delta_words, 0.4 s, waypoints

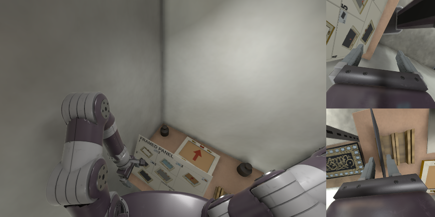R 436 747 80, -14 96 -23, -84 0 54, 34. L -163 711 229, 15 98 -10, -27 -6 -96, 94. Base. Camera 911, 0 69 73, 100 0 0

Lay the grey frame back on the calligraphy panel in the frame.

R left 2 down 9 near 2 tipaway 0 close 34 L right 0 B500500500
